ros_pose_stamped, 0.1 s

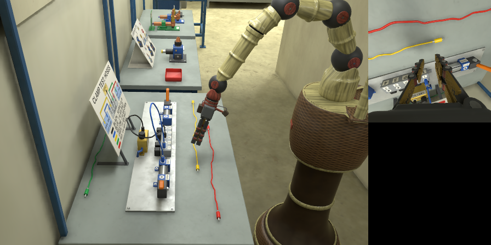R 659 245 979, 26 25 -93, -8 97 23, 30. Base. Camera 520 1502 1880, 13 -83 -54, -98 -18 3
pose: {position: {x: 0.6587, y: 0.2452, z: 0.9793}, orientation: {x: -0.025, y: 0.983, z: 0.123, w: 0.133}}
gripper: {position: 0.0304}
base: {forward: 0.0000, left: 0.0000, turn_left: 0.000}

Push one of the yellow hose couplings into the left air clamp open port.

pose: {position: {x: 0.6528, y: 0.2540, z: 0.9751}, orientation: {x: -0.185, y: 0.972, z: 0.082, w: 0.115}}
